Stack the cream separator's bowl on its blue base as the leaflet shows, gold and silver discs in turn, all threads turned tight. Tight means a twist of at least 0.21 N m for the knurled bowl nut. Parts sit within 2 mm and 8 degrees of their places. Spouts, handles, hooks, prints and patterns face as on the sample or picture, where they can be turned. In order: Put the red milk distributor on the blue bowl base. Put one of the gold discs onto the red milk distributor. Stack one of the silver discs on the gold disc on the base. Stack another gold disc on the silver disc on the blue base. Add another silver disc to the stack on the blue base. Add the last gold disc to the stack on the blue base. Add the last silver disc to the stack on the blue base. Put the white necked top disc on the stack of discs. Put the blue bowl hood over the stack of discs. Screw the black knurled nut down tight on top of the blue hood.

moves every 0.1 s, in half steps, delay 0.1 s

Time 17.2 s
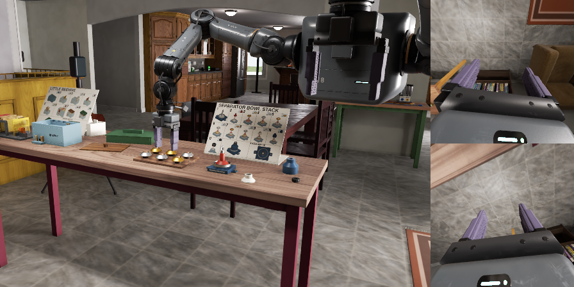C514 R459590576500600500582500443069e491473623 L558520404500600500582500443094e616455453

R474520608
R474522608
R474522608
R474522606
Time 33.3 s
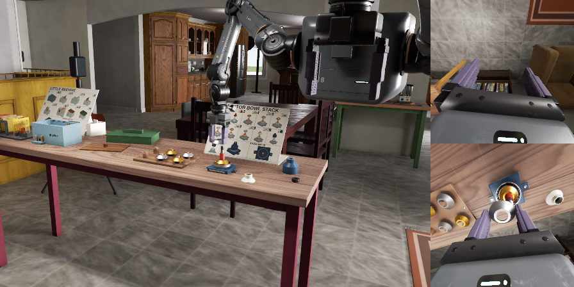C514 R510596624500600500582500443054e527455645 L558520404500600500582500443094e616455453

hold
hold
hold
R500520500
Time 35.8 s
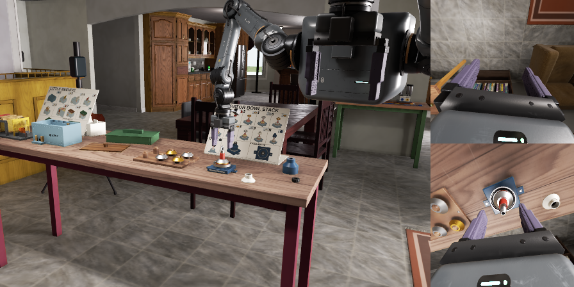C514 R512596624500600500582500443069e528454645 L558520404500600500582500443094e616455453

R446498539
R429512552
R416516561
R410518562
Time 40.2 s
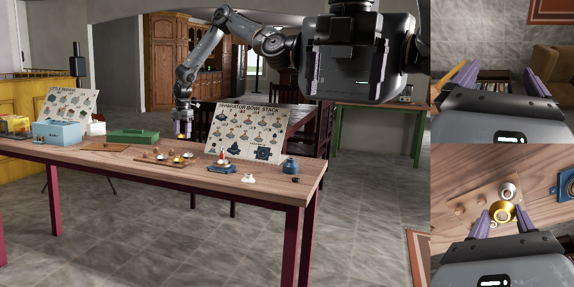C514 R472597652500600500582500443055e517464644 L558520404500600500582500443094e616455453

R588496438
R588496440
R588496438
R588496438
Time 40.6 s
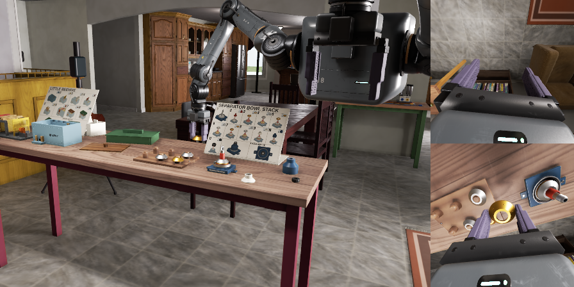C514 R489597641500600500582500443055e523459645 L558520404500600500582500443094e616455453

R586498440e524488506
R577500445
R562502456
R543500470
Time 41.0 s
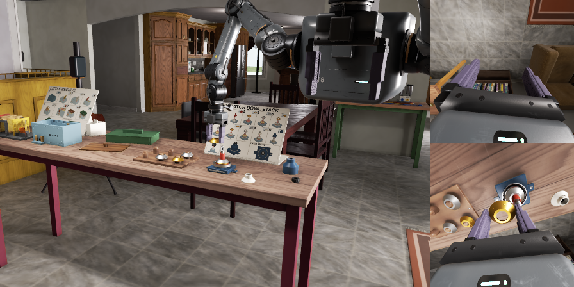C514 R509596626500600500582500443055e528456646 L558520404500600500582500443094e616455453

R521500486
hold
hold
hold
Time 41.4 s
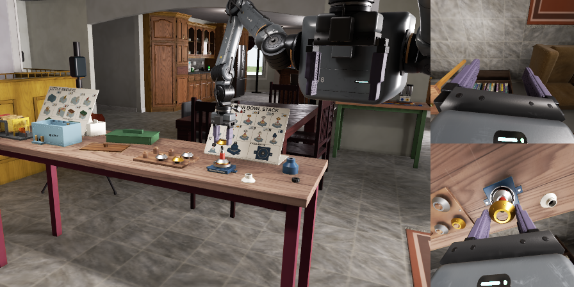C514 R513596624500600500582500443055e528456646 L558520404500600500582500443094e616455453

R500524498
R500548498
R500558498
R500558500
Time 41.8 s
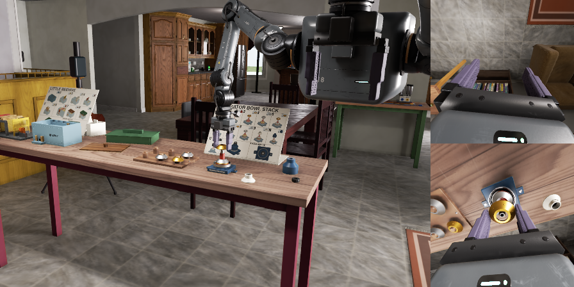C514 R513605623500600500582500443055e522463647 L558520404500600500582500443094e616455453

R502550500e471548505
R502538500
R500530502
R500524500500500500511
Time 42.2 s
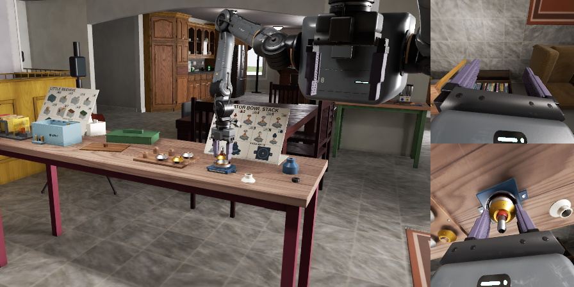C514 R514613623500600500582500443055e517471648 L558520404500600500582500443094e616455453

R500514500
hold
hold
R500500500
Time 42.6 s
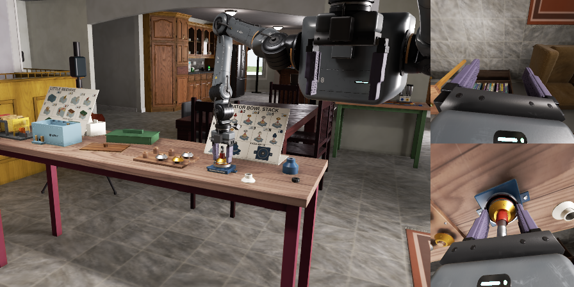C514 R514616623500600500582500443065e515474647 L558520404500600500582500443094e616455453

hold
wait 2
R500476500
R500448500500500500504
R500426502
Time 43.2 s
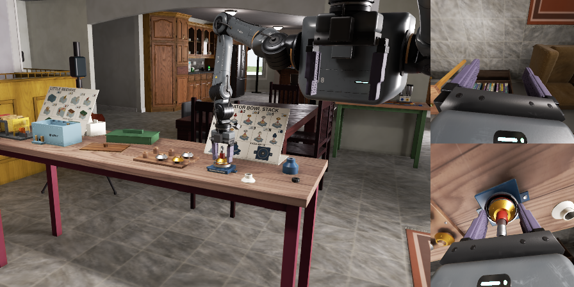C514 R514614623500600500582500443066e516472647 L558520404500600500582500443094e616455453

R498416500
R490426503e553436491
R477446508
R457476514
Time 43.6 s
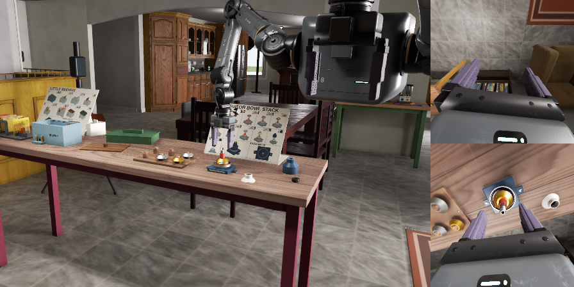C514 R512596624500600500582500443070e529455646 L558520404500600500582500443094e616455453

R436500520
R417512527
R405516531
R396518535
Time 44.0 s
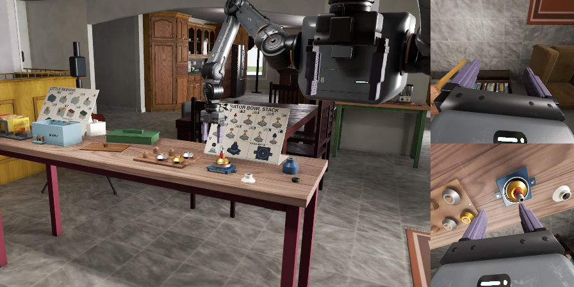C514 R499595628500600500582500443070e525457645 L558520404500600500582500443094e616455453

R396518535
R396518535
R396518535
R396518535
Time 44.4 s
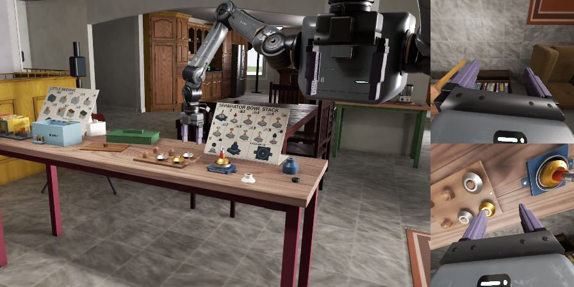C514 R474600636501600500582499443070e512467643 L558520404500600500582500443094e616455453

R399520533
R405526531
R413534530
R434534522
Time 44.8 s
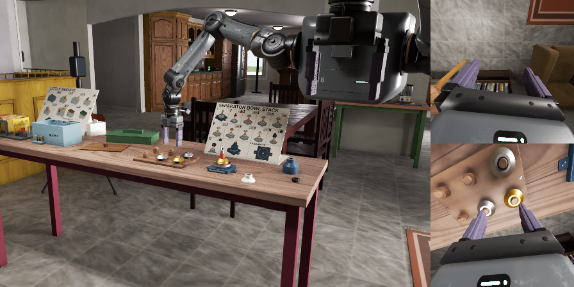C514 R454604642501600499582499443070e504476639 L558520404500600500582500443094e616455453

R457530514
R479518508
hold
hold
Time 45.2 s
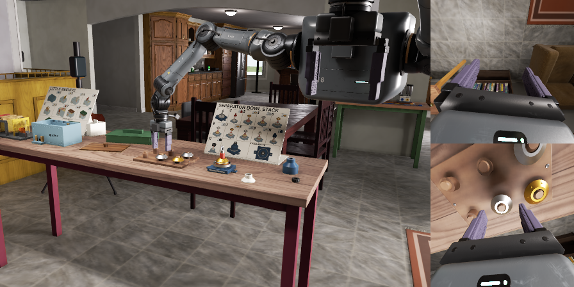C514 R444610645501600500582499443070e497485636 L558520404500600500582500443094e616455453

hold
R500522500
R500542500
R502546498
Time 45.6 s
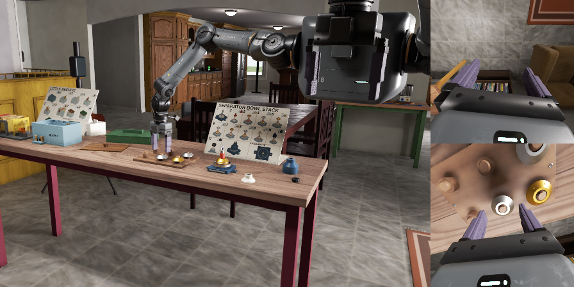C514 R444613646501600500582500443070e497487635 L558520404500600500582500443094e616455453

R500536500500500500497
R498520502
R500508502
hold
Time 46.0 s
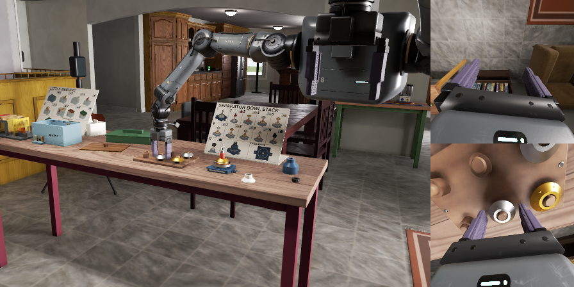C514 R444620646501600500582499443070e494492633 L558520404500600500582500443094e616455453

hold
R500500498500500500497
hold
R500500500500500500497
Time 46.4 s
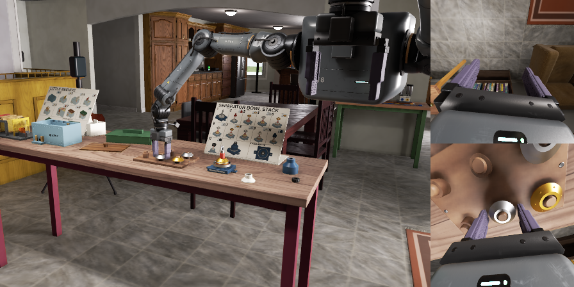C514 R444620646501600500582499443064e494492633 L558520404500600500582500443094e616455453

hold
R500500500500500500497
hold
R500500500500500500497
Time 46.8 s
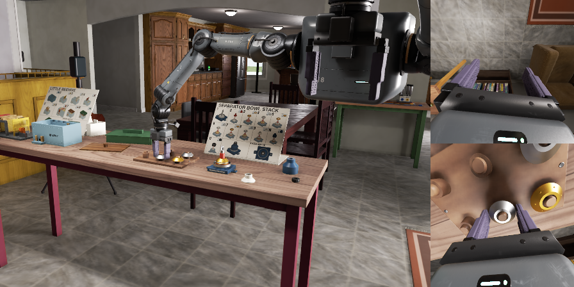C514 R444620646501600500582499443058e494492633 L558520404500600500582500443094e616455453

hold
R500496500500500500497
R500474500
R500448500
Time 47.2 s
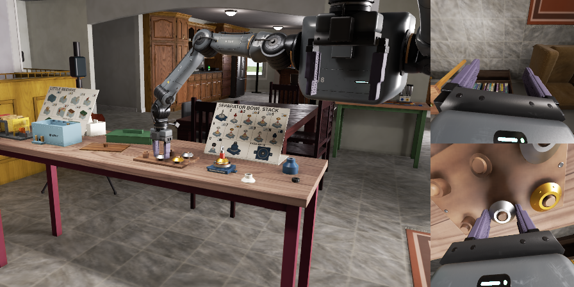C514 R444618646501600500582499443055e495491634 L558520404500600500582500443094e616455453

R500424502
R506410499500500500497e536440523
R527416492
R552436483
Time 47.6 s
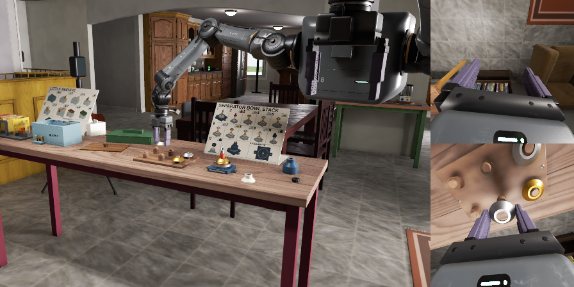C514 R445602645500600500582500443055e500481637 L558520404500600500582500443094e616455453

R577466473
R593488468
R604500465
R606502466
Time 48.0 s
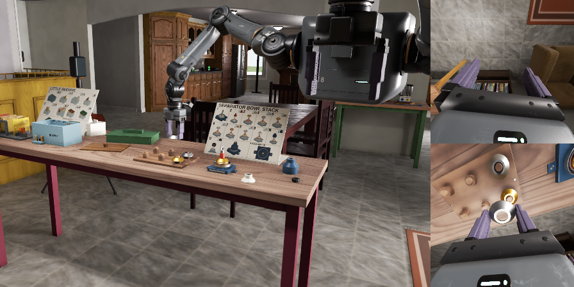C514 R463595640500600500582500443055e511469642 L558520404500600500582500443094e616455453

R606502464
R608502464
R608502466
R606502466
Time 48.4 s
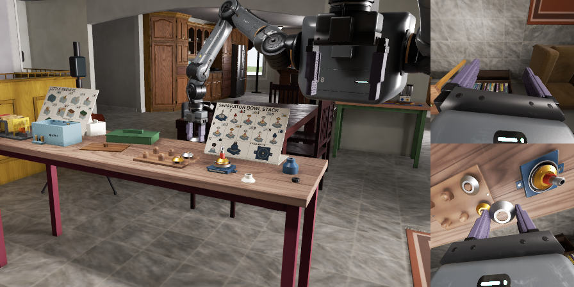C514 R487596632500600500582500443055e521461645 L558520404500600500582500443094e616455453

R604502465e535484507
R597502467e531490509
R577500475
R552500483
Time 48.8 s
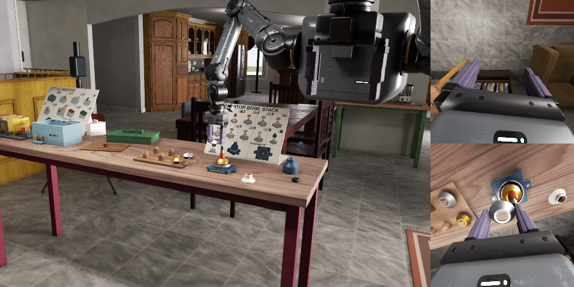C514 R510596625500600500582500443055e529457647 L558520404500600500582500443094e616455453

R527500490
hold
hold
hold
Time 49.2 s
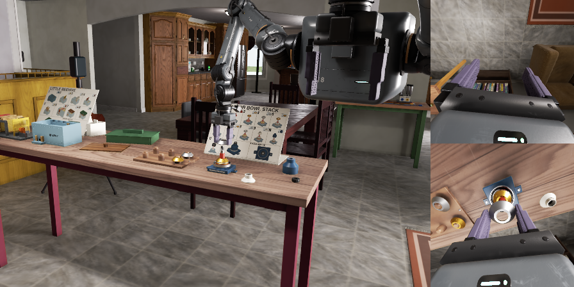C514 R514596623500600500582500443055e530456647 L558520404500600500582500443094e616455453

R500522500
R500546500
R500558500
R500558502
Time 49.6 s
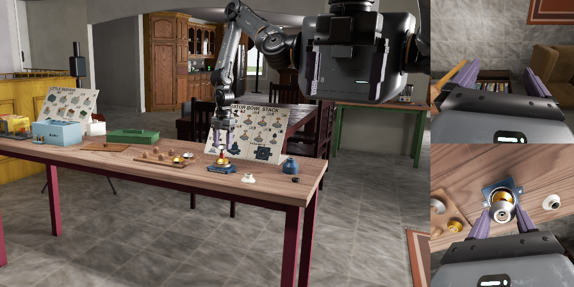C514 R514603623500600500582499443055e526461648 L558520404500600500582500443094e616455453

R500548502
R500536500
R500528500e486528503
R500522500500500500511
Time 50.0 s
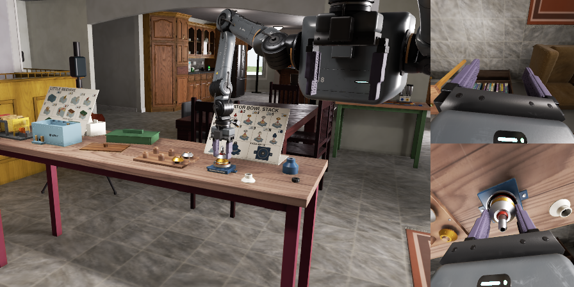C514 R514612623500600500582500443055e519470649 L558520404500600500582500443094e616455453

R498514500
hold
hold
hold
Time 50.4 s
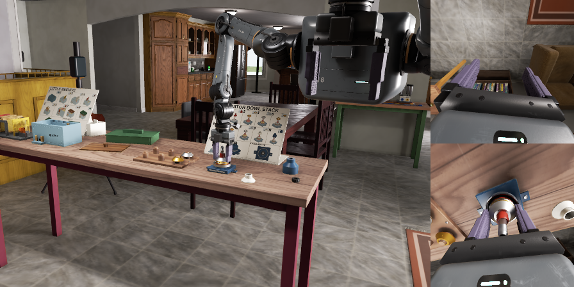C514 R513615623500600500582500443066e517474649 L558520404500600500582500443094e616455453

hold
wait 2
R502478500
R502452500500500500504
R500428502
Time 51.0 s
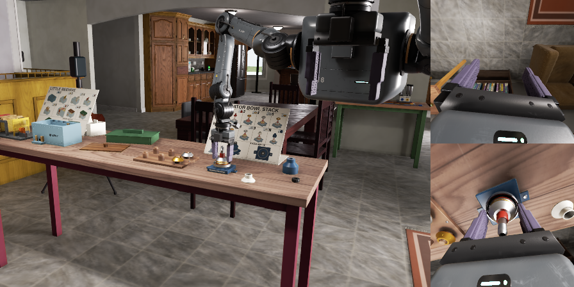C514 R514613623500600500582500443066e518472649 L558520404500600500582500443094e616455453

R498414500
R496418502e561428488
R490432503
R471458507
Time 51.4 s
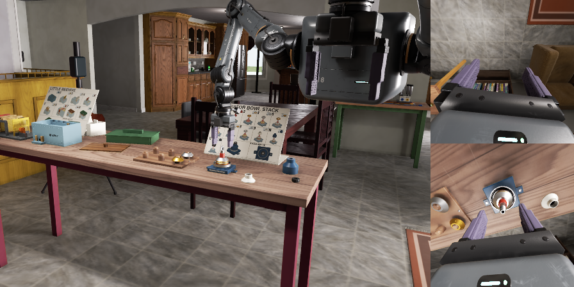C514 R513596624500600500582500443070e530456647 L558520404500600500582500443094e616455453

R451484512
R432510518
R420526523
R411532524
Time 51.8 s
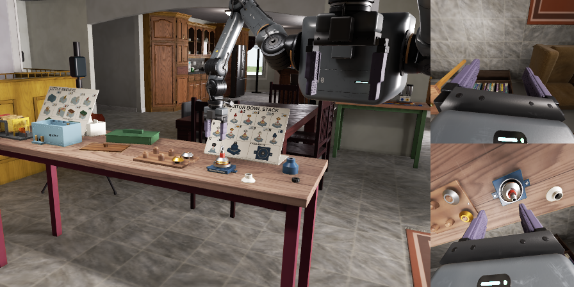C514 R501592627500600500582500443070e527456645 L558520404500600500582500443094e616455453

R407534526
R405536525
R405538525
R411542524
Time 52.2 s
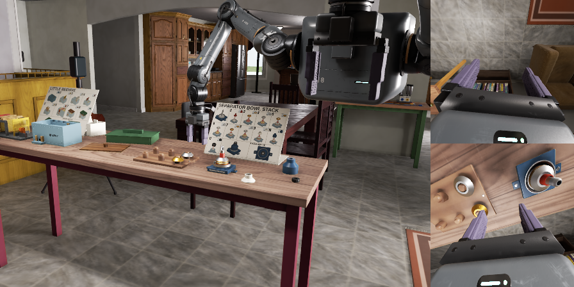C514 R483599632501600500582499443070e518463645 L558520404500600500582500443094e616455453

R422544521
R442538515
R463530511
R483516506
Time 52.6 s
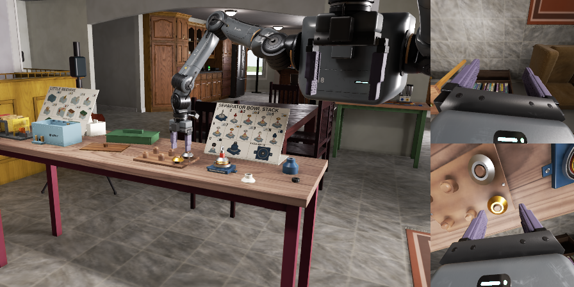C514 R466608636501600500582499443070e507475642 L558520404500600500582500443094e616455453

R496504502
R500500502
hold
R500504500
R500522500
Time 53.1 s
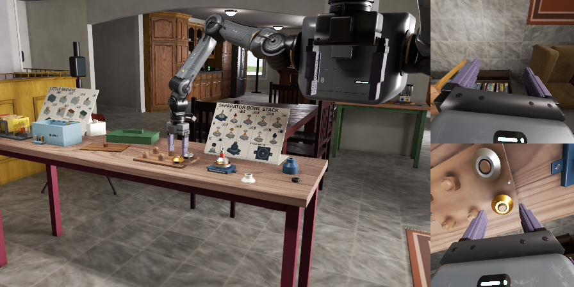C514 R464610637500600500582500443070e505477641 L558520404500600500582500443094e616455453

R500540500
R500544498
R500536500500500500497
R500520500
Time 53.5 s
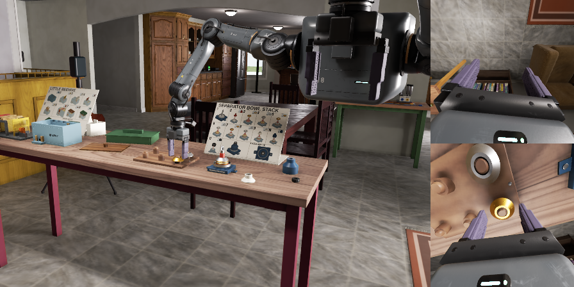C514 R464617637500600500582500443070e502482640 L558520404500600500582500443094e616455453

R500508502
hold
R500500500500500500497
hold
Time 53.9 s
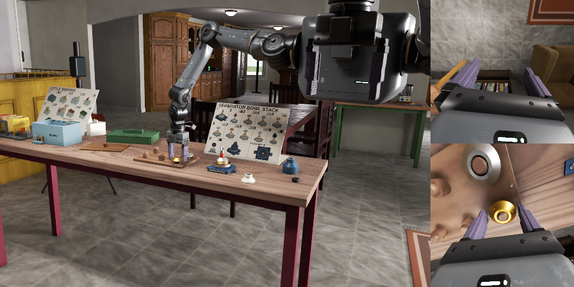C514 R464620637500600500582500443063e501484639 L558520404500600500582500443094e616455453

R500500500500500500497
hold
R500500498500500500497
hold
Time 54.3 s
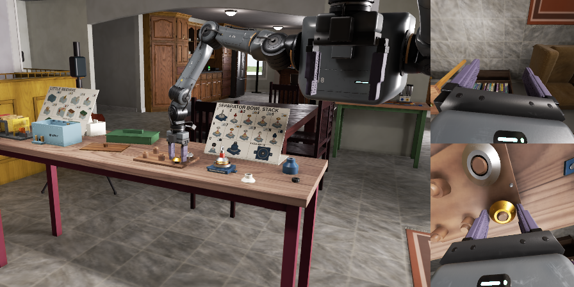C514 R464620637500600500582500443061e501484639 L558520404500600500582500443094e616455453

R500500500500500500497
hold
R500496500500500500497
R500476500
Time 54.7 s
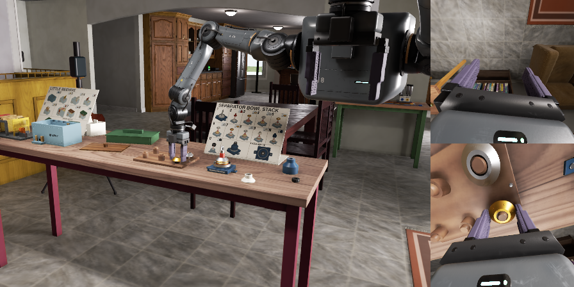C514 R464620637500600500582500443055e501484639 L558520404500600500582500443094e616455453

R500450500e527468517
R506426501
R516414495500500500497
R543424488
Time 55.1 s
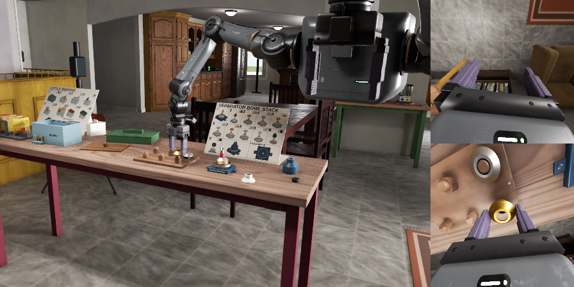C514 R464610636500600500582500443055e506477642 L558520404500600500582500443094e616455453

R572442481
R593468474
R601484471
R605494470
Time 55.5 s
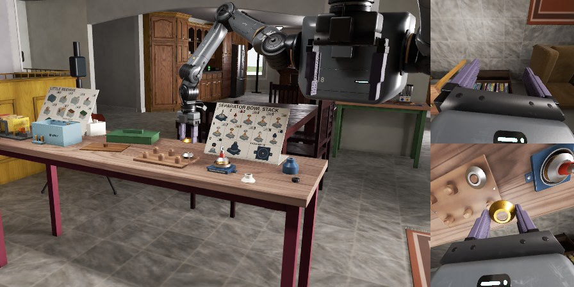C514 R478597633500600500582500443055e518464645 L558520404500600500582500443094e616455453

R605498472e541478510
R601500473e537484509
R595500475e530486505
R574500479e522490504
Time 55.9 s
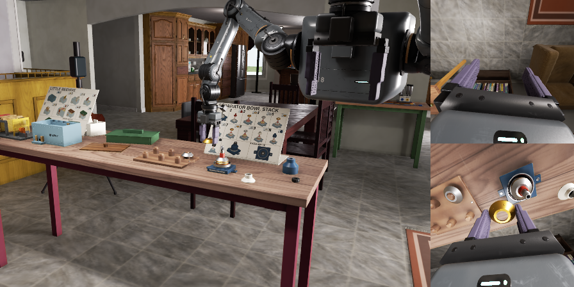C514 R501596627500600500582500443055e527458647 L558520404500600500582500443094e616455453

R552500485
R525500492
R508500499
hold
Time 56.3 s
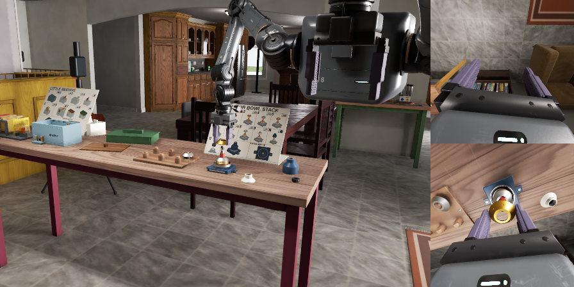C514 R513596623500600500582500443055e530457647 L558520404500600500582500443094e616455453

hold
R500520500
R500542500
R500554500
